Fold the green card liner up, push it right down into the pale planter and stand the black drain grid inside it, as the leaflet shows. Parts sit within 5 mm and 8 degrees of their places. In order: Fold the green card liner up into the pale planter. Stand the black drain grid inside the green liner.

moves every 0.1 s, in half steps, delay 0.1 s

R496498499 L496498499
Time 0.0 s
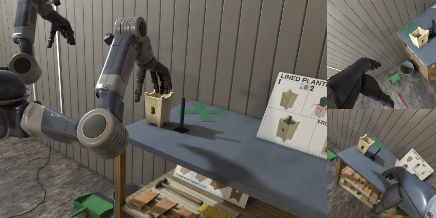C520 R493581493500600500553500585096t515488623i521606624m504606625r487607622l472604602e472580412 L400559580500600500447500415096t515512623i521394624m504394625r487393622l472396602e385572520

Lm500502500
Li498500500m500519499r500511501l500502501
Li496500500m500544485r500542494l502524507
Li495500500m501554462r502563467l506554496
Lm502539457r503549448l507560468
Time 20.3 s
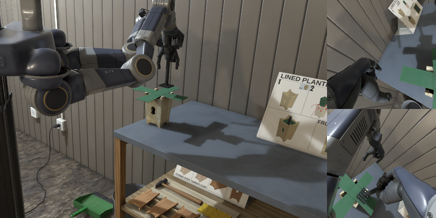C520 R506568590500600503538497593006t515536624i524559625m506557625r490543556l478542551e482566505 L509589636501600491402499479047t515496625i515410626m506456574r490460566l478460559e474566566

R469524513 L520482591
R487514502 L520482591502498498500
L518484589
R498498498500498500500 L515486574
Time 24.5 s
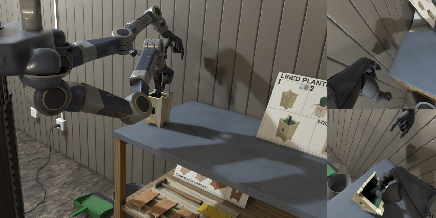C520 R500606593500600504536496593006t516536624i524559625m506556625r490543556l478542551e481596501 L516584667501600492403500478047t515496625i515410626m506456574r490460566l478460559e457557603

R499502496t501504499i499497499m500499499
R501498496t500499500i500501500m501501500
Rt500498500i500502500m500502500
R498496498t500497500i500503500m500503500
R496486497t500496500i500504500m500505500
R496474497t500490500i500510500m500512500r500498504l500498504
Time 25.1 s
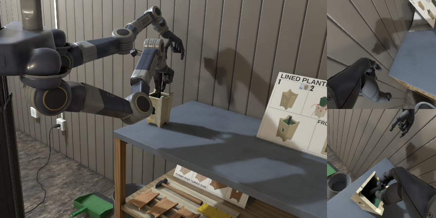C520 R500606593500600503536497593012t516533624i524561625m506558625r490543556l478542551e481596501 L516584667501600492403500478047t515496625i515410626m506456574r490460566l478460559e457557603

R498462498i500508500r500499504l500499503
R499454496t499494500r500498506l501498505e507464507
R493450493r500500504l500500503
R487450483r500500503l500500503
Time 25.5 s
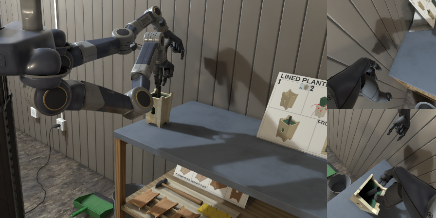C520 R500599593500600504536497593031t516524624i524570625m506570625r490541560l478540554e482591502 L516584667501600492403500478047t515496625i515410626m506456574r490460566l478460559e457557603

R467448468r500500502l500500502
R454448453r500500502
R447450447r500500502l501500501
R447452447l501500501
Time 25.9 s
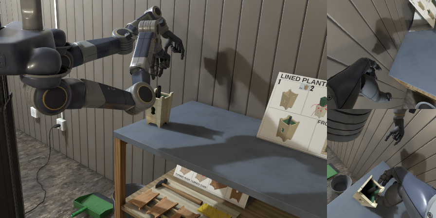C520 R494588587500600504536496593032t515523624i524571625m506570625r490541564l478540558e483588502 L516584667501600492403500478047t515496625i515410626m506456574r490460566l478460559e458557603

R455460455r500499501
R468470466r500499501l500499501
R483484481
R493494493
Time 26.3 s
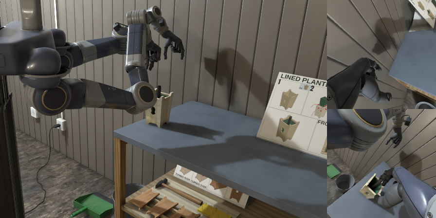C520 R485579578500600504536496593032t515523624i524571625m506570625r490540566l479540559e484587501 L516584667501600492403500478047t515496625i515410626m506456574r490460566l478460559e457557603

hold
hold
hold
hold
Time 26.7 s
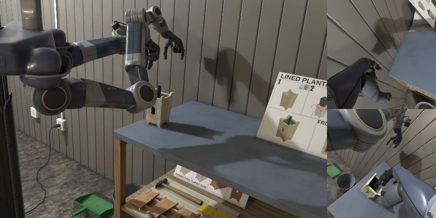C520 R484579577500600503536497593032t515523624i524571625m506570625r490540566l478539559e484587501 L516584667501600492403500478047t515496625i515410626m506456574r490460566l478460559e457557603

hold
hold
hold
hold
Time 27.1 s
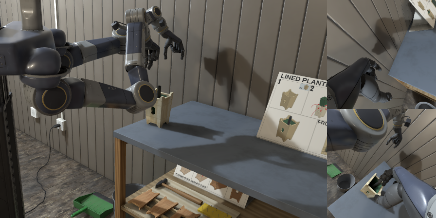C520 R484579577500600503536497593032t515523624i524571625m506570625r490540566l478539559e484587501 L516584667501600492403500478047t515496625i515410626m506456574r490460566l478460559e458557603

done
